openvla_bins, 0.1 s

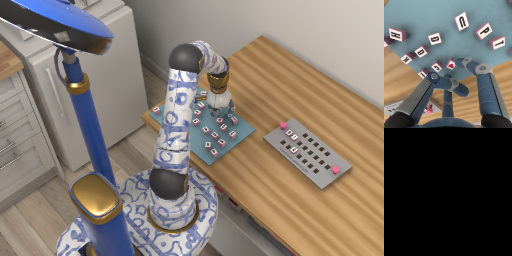R 98 -40 1935, 5 65 76, 33 -73 60, 36, tips 0 29 102, 21 12 147, -22 12 147. Base. Camera 1513, -5 -64 -76

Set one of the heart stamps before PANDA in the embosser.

128 129 129 128 128 128 65 128 128 128 128 128 128 128 128 128 128 128 128
